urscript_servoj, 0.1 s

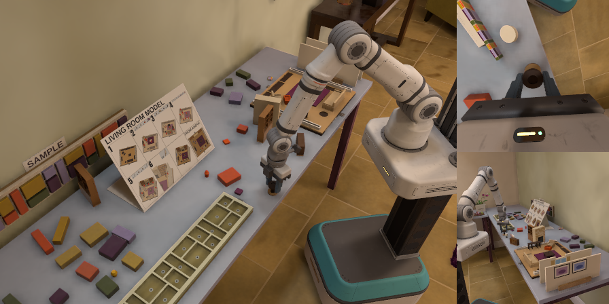R joints -4 46 112 0 22 -23, 547 34 20, 0 0 -100, -46 89 0, 39. Torso joints 572. Base. Camera 887 983 1102, -13 -72 -68, -99 16 1
servoj([-0.0693, 0.8085, 1.9505, 0.0033, 0.3870, -0.4093])
rq_move(165)
set_torso([0.572])
set_base([0.000, 0.000, 0.0000])

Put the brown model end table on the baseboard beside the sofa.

servoj([-0.0683, 0.7954, 1.9541, 0.0029, 0.3963, -0.4099])
rq_move(173)
set_base([0.000, 0.000, 0.0001])
